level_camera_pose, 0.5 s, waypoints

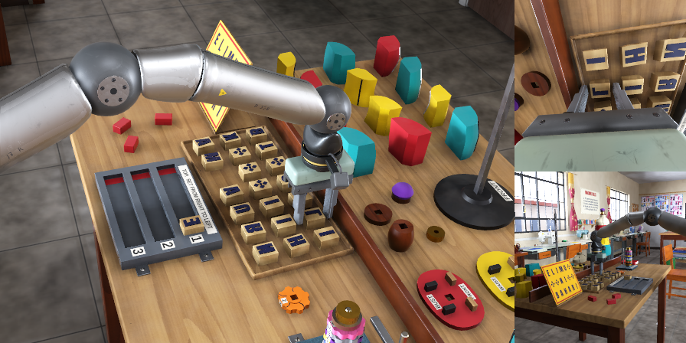R 144 834 942, 0 100 0, -94 0 -35, 47. Base. Camera 1643, 3 62 78, 100 -5 0
R536708485500600500406500465047 B500500500

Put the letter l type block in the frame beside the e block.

R536705485500600499406500465026
